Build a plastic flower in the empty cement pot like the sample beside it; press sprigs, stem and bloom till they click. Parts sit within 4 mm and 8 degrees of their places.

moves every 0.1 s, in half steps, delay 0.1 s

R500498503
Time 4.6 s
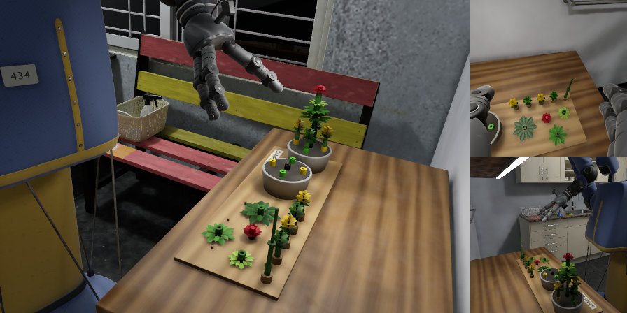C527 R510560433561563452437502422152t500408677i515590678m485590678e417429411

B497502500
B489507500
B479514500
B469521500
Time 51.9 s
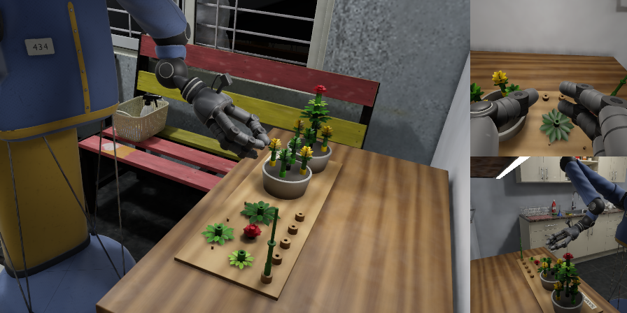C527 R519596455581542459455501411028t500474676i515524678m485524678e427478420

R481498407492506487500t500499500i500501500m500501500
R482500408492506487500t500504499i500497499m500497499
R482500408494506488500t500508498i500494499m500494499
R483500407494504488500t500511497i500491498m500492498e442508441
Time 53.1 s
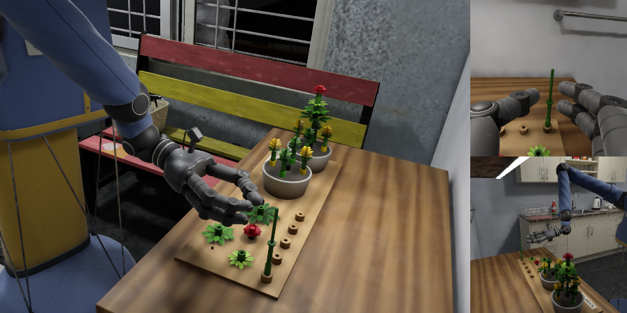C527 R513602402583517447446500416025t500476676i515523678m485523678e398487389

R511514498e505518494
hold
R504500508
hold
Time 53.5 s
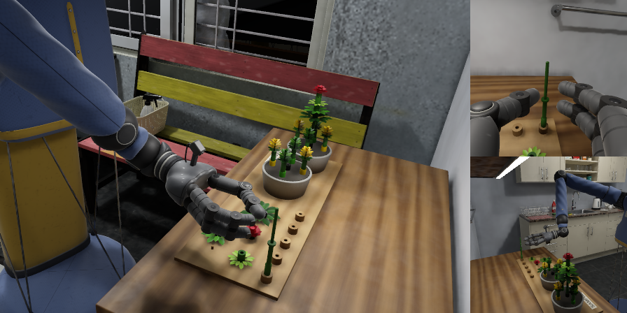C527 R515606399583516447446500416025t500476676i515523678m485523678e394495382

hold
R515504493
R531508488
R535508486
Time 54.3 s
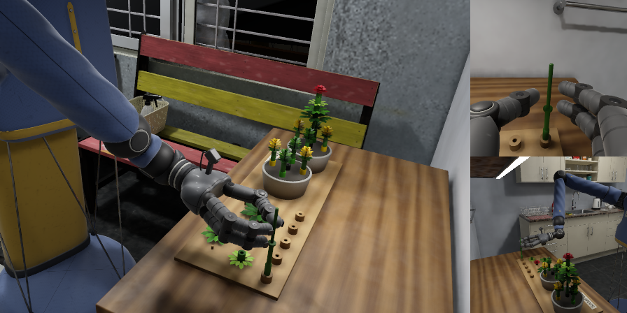C527 R523607395584516448447500415025t500476676i515523678m485523678e398498383

hold
hold
Rt500503500i500496500m500496500
Rt500504500i500495500
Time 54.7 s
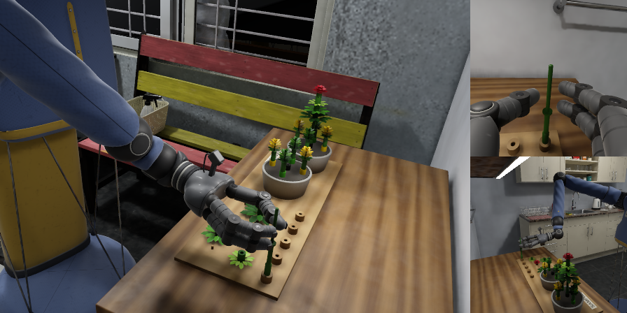C527 R524608395584516448447500415025t500476676i515523678m485523678e397499381

Rm500496500
Rt500504500i500495500m500496500
Rt500504500i500495500m500496500
Rt500504500i500495500m500496500
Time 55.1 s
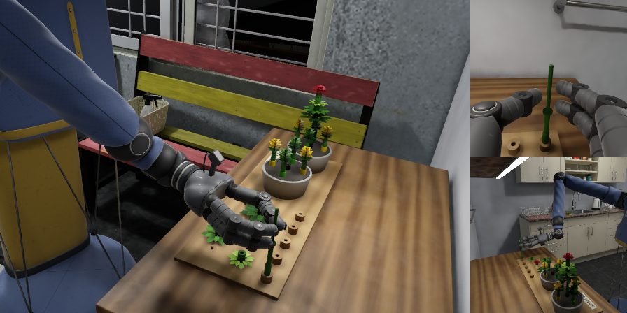C527 R524608395584516448447500415017t500480676i515518678m485519678e397499381

Rt500504500i500495500m500495500
Rt500504500i500495500m500496500
Rt500504500i500495500m500495500
Rt500504500i500495500m500495500
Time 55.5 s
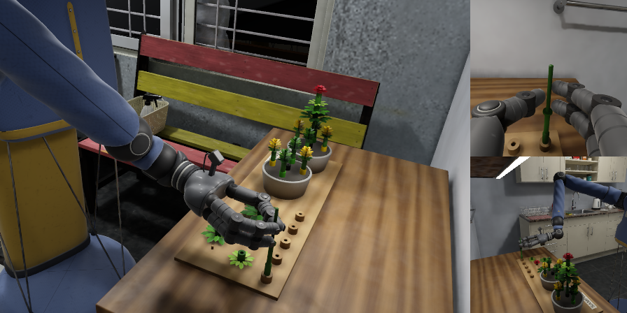C527 R524608395584516448447500415006t500484676i515513678m485514678e397499381

Rt500499500i500499500m500495500
Rt500501500i500498499m500499500
Rt500505498i500496498m500498498
Rt500510496i500493497m500496497
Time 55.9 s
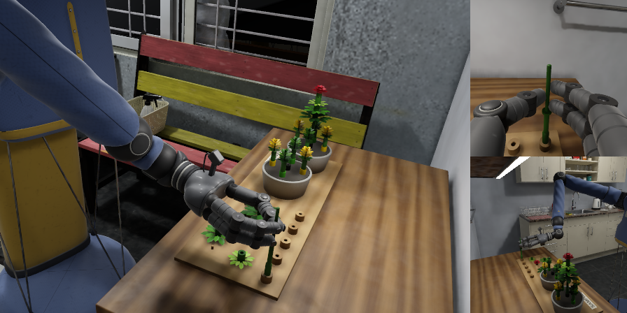C527 R524608395584516448447500415004t500485677i515511679m485511678e397499381

Rt500511495i500492497m500493497
hold
hold
R500478503
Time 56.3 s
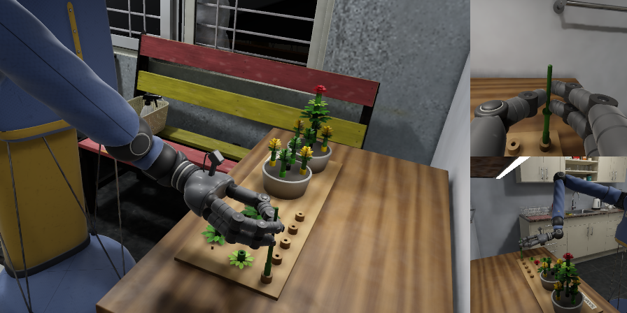C527 R524608395584516448447500415001t500487676i515510678m485511678e397499381

R498454503
R494430505
R490416507
R487404511
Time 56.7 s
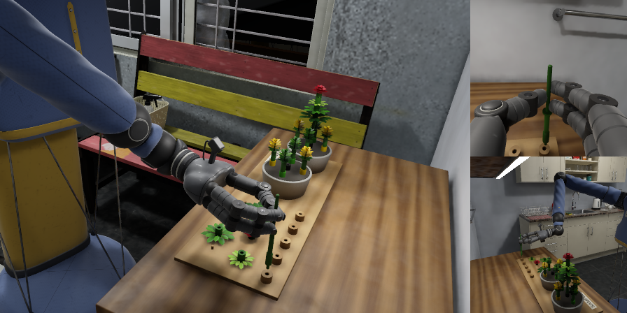C527 R523599395584516448447500415001t500487676i515510678m485511678e389498378

R487398515500498500500
R490398527500496500500
R494402543500492500500
R501424567500486500500
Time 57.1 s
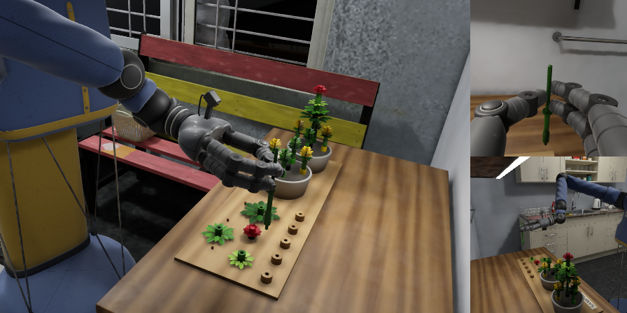C527 R520577398584516449448500414001t500487676i515510678m485511678e374499371

R508448587500482500500
R514474601500478500500
R518490604498474499500
R520496606498474499500
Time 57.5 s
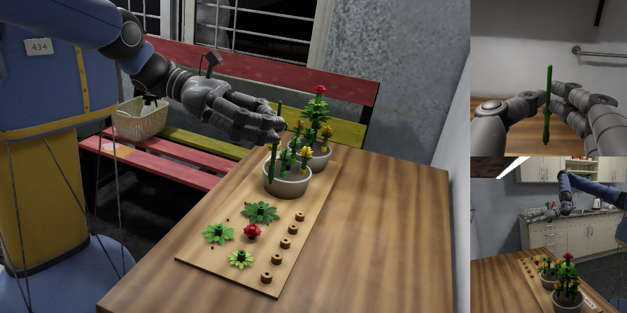C527 R522566416590517461460500408001t500487676i515510678m485511678e374493374

R518496604500474500500
R517496606500474500500e527496514
R517496606500474500500e529498514
R520498606500472500500e532504513
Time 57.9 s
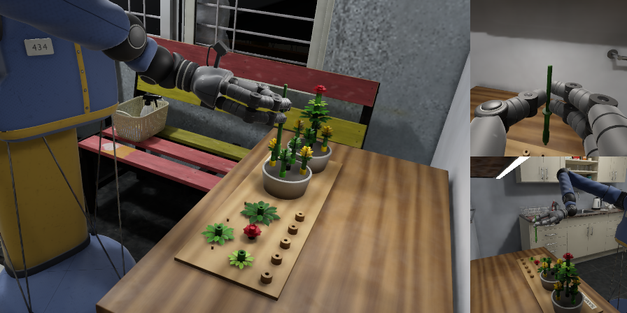C527 R527566439596517478478500403001t500487676i515510678m485511678e380490378

R521500604501472498500e533512509
R521506601501474498500e541520512
R523518598500476500500e548528512
R528542584500478500500e556550508
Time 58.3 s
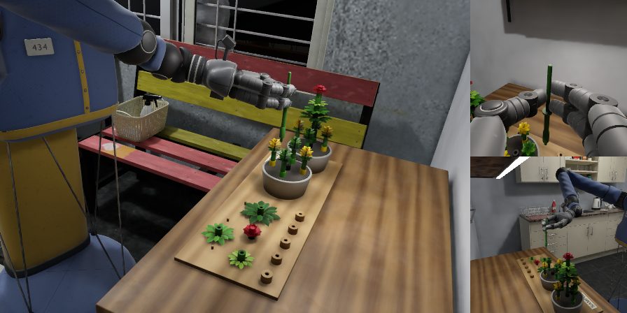C527 R531566462599517497497500400001t500487676i515510678m485511678e390490382

R532564565500482497500e561568504
R529572538500490497500
R522570518
R514550508500498500500
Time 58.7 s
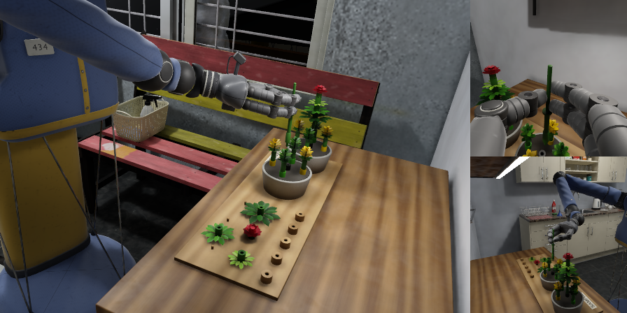C527 R538579476598517509509500400001t500487676i515510678m485511678e403502384

R508530503
R503512502
hold
hold
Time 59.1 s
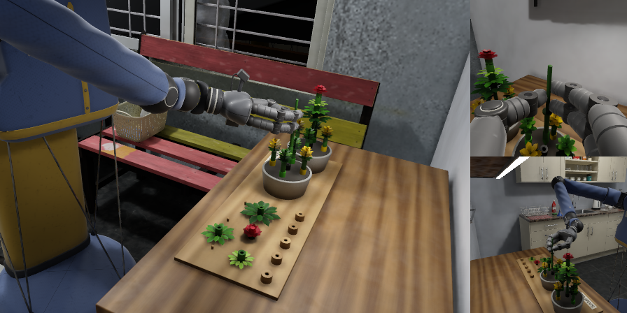C527 R540587477598517509510500400001t500487676i515510678m485511678e407509384

R500500503
R499504504
R499508504
R499508504
R499508504
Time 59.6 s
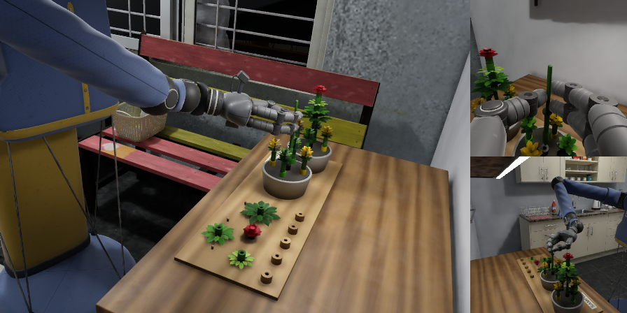C527 R540588477598517510510500400001t500487676i515510678m485511678e408510384

R499510504
R499510504
R500510503e502506497
R499508502e503504500
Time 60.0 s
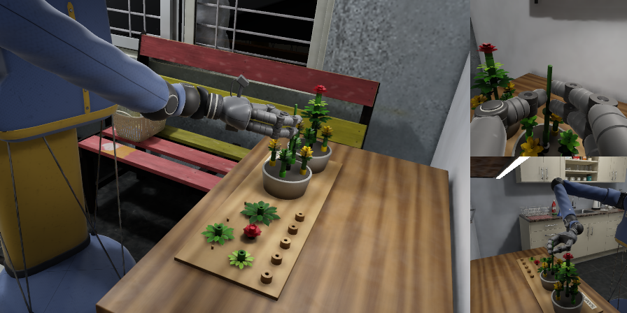C527 R540591477598517510510500400001t500487676i515510678m485511678e408512384

R500504503500500500500
hold
hold
R498498503
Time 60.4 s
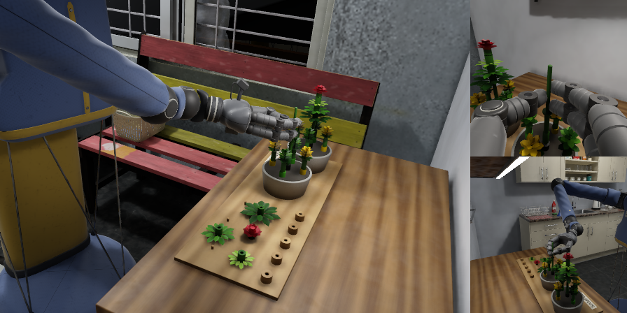C527 R540592477598517510510500400001t500487676i515510678m485511678e409513384

R498502503
R500508503
R500510503
R500508503
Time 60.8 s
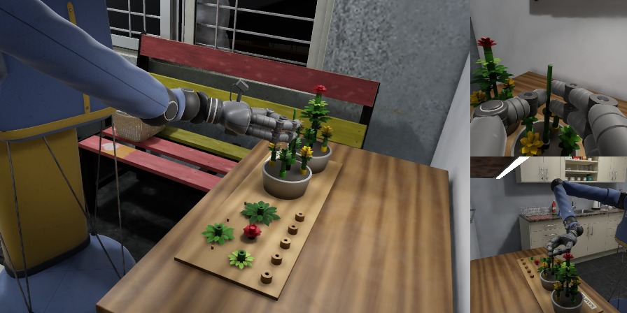C527 R540593477598517510510500400001t500487676i515510678m485511678e409514384

R500512503
R500516503
R499520502t500508497i500492497m500492497
R499522502
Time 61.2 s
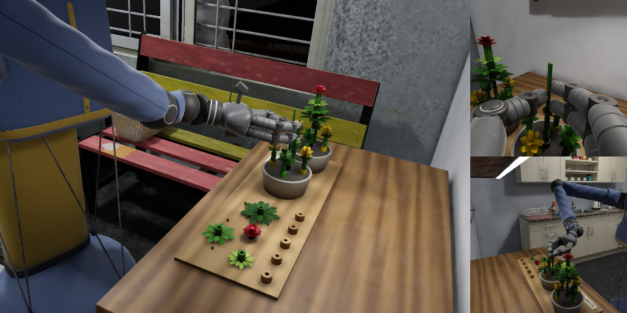C527 R540594477598516510510500400000t500488676i515510678m485511678e410515384

R500524503
R498524503t500509496i500491496
hold
R499498504
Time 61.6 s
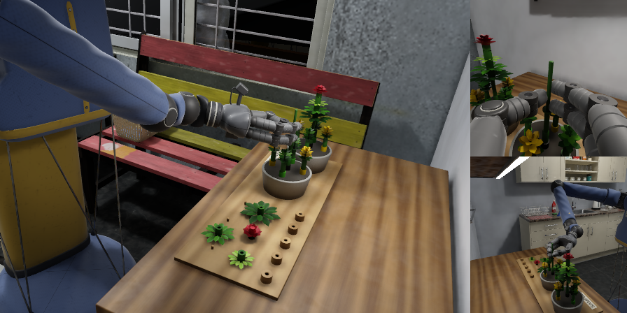C527 R541595477598516509510500400000t500488676i515510678m485511677e411517384

hold
hold
hold
hold
hold
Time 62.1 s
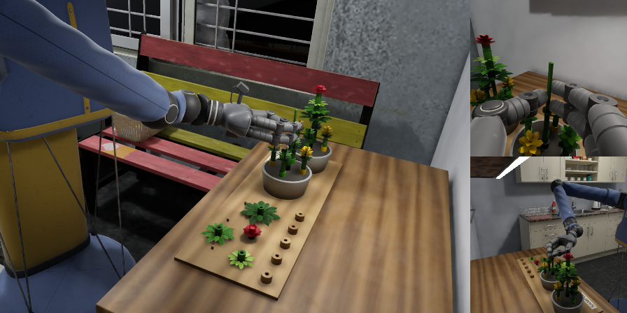C527 R541594477598517509510500400000t500488676i515510678m485511678e410515384

R496500505t500504498i500496498m500496498
R496498505t500499500i500499500m500499500
Rt500498500i500501500m500501500
R498498503t500497500i500503500m500503500
Rt500496500i500504500m500504500
Rt500493500i500510499m500508500
Rm500508500
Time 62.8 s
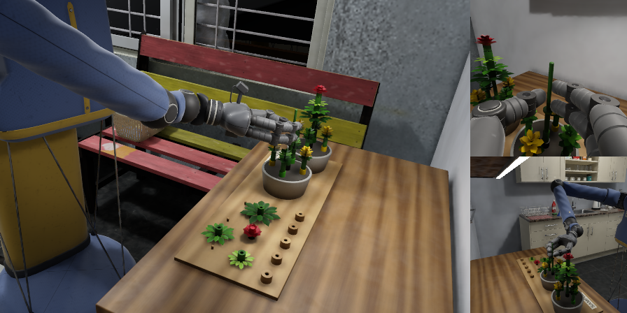C527 R540594477598517510510500400007t500484676i515513679m485514678e410515384

Rt500496501m500507500
Rt500498501i500502500m500503500
Rm500500501
Rt500499500m500499500
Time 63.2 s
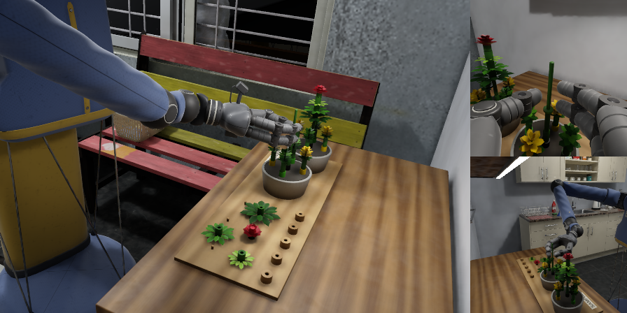C527 R540594477598517510510500400021t500478677i515521678m485522678e410515384

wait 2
R480496500500500503500t500497500i500503500m500502500
R462494495500500507500
R468492489498498516500i500502500
R484494484496498526500
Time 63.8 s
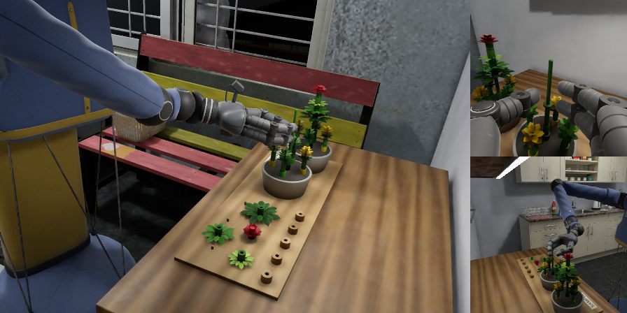C527 R536594476598519510510500400024t500476677i515523678m485522678e406513382

R492494480495500534500
R493494475496502536500
R492494474495502538500
R492494474494500540500e490408545
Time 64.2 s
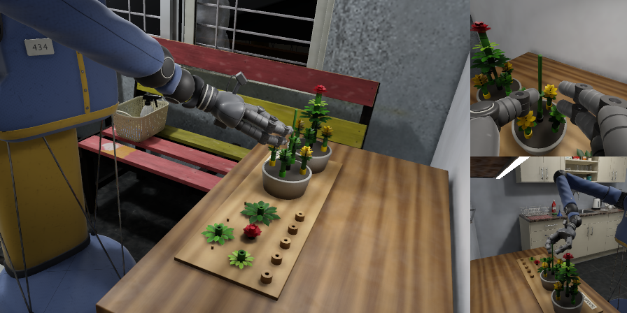C527 R533594472591540510510501401026t500475677i515523678m485523678e401494386

R493492475494500540500
R495492476495502538500
R495494476495502538500
R495496476495500538500
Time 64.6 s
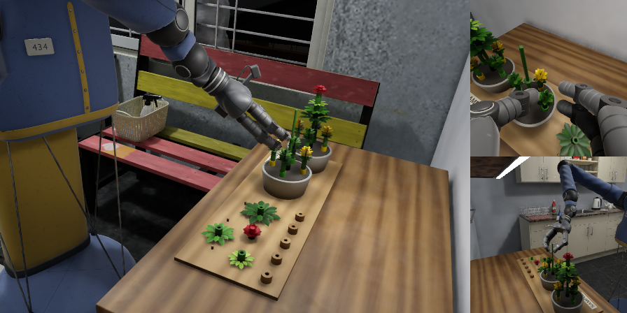C527 R531593465576564508510500400026t500475677i515523678m485523678e399477395

R495498476495500538500
R494504478495500538500
R495514479495500538500
R496528478495500538500
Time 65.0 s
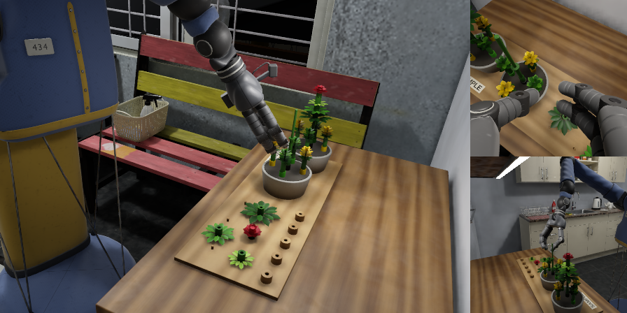C527 R529594459555583506510500400026t500475677i515523678m485523678e401469403

R496544478496500536500e556506543
R496556478494500535500
R496566478494500535500
R495572479494500535500
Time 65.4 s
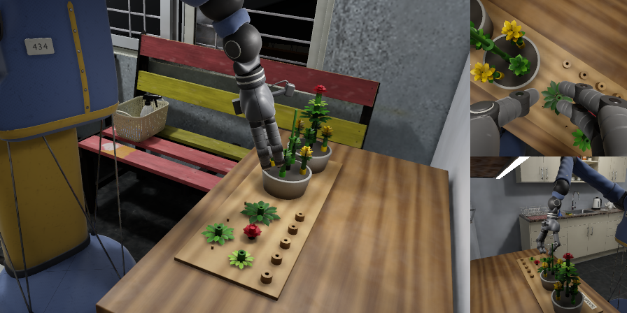C527 R527604453530595503510500400026t500475677i515523678m485523678e412469412

R495568479495500531500
R496556485496500526500
R497538490496500519500
R498524496496500512500e532534513
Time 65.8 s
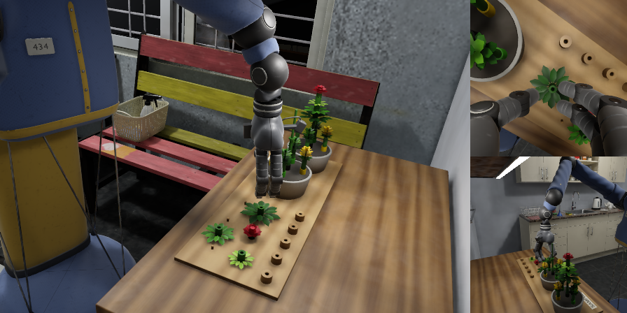C527 R526619449506600501510500400026t500475677i515523678m485523678e426478420

R498510499
hold
hold
hold
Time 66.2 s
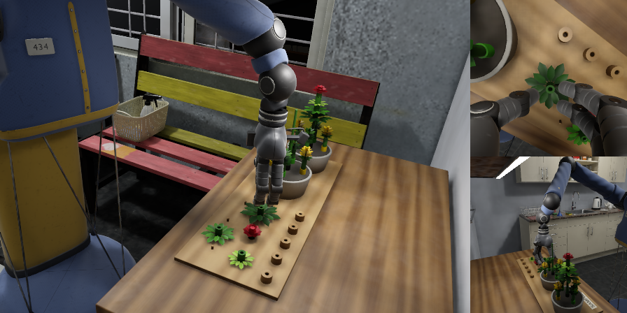C527 R526623447501600500510500400026t500475677i515523678m485523678e430481422

R500510503
R500522503
R499526502
R500522500500500500500
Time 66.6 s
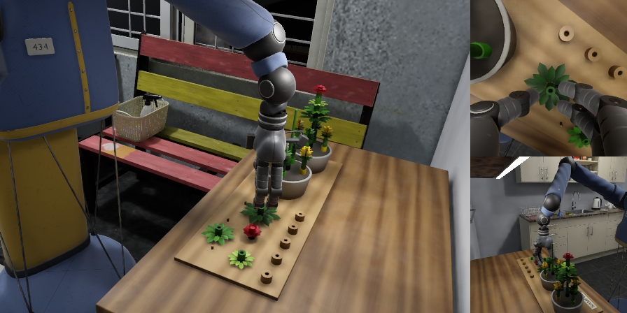C527 R525626448501600500510500400026t500475677i515523678m485523678e431483422

R500516503
R499512504
R499506504
hold
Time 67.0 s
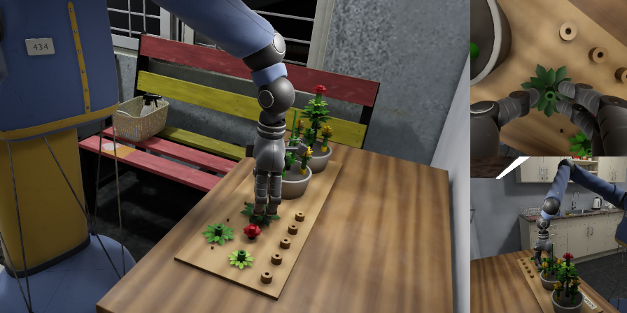C527 R526630447501600500510500400026t500475677i515523678m485523678e432486421

Rt500504500i500496500m500496500
Rt500505500i500495500m500495500
Ri500495500m500495500
Rt500505500i500495500m500495500
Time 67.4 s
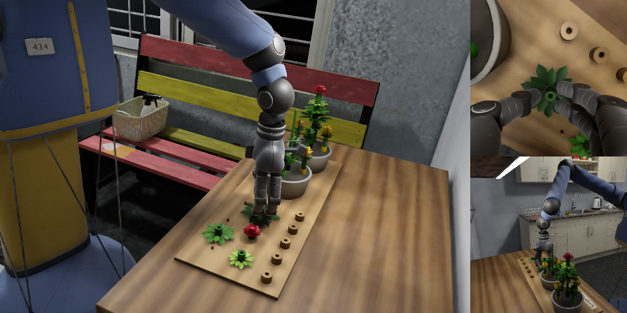C527 R526630447501600500510500400019t500478677i515520678m485520678e432486421

Rt500505500i500495500m500495500
Rt500505500i500495500m500495500
Rt500505500i500495500m500495500
Rt500505500i500495500m500495500
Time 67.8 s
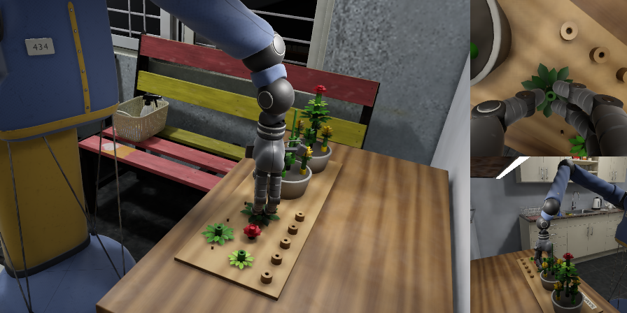C527 R526630447501600500510500400008t500484676i515514678m485514678e432486421

Rt500505500i500495500m500495500
Rt500499500i500499500m500495500
Rt500502499i500498499m500499499
Rt500505498i500496498m500498499
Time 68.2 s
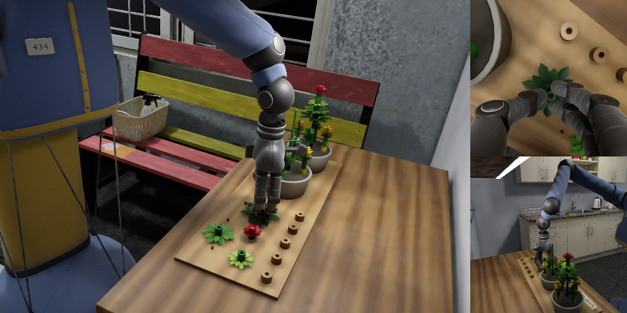C527 R526630447501600500510500400003t500485677i515512679m485510679e432486421

hold
Rt500506498m500498499
hold
Ri500495498
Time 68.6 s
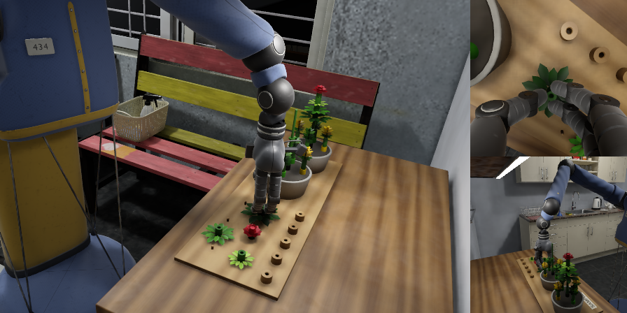C527 R526630447501600500510500400001t500487677i515512678m485510678e432486421

hold
R499496502
R499480502
R499462504t500503499i500496499
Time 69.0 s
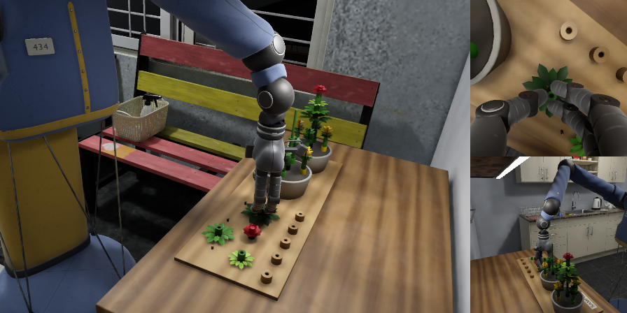C527 R525630447501600500510500400001t500487677i515512678m485510678e432486421

R496446509m500499500
R489434515
R486420522
R486412527
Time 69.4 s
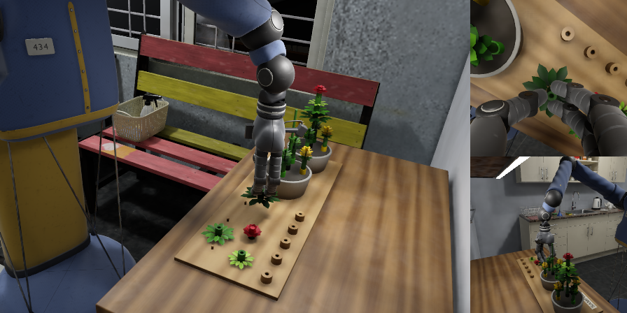C527 R524617449501600500510500400001t500487677i515512678m485510678e428479422

R491408530
R498408530
R509408531t500505498i500495498m500498499
R518410533
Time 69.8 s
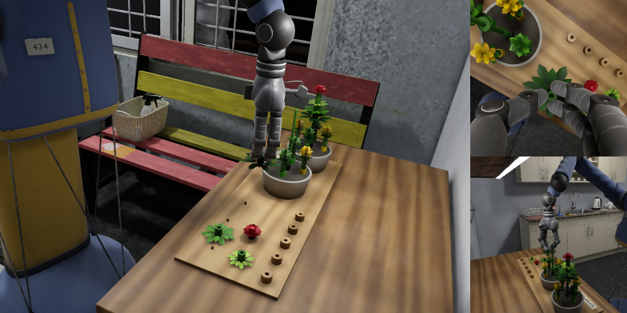C527 R522597456501600500510499400001t500487677i515512678m485510678e422467426

R524414532t500504498m500499499
R528418530t500503499
R526430529i500496499
R522444524
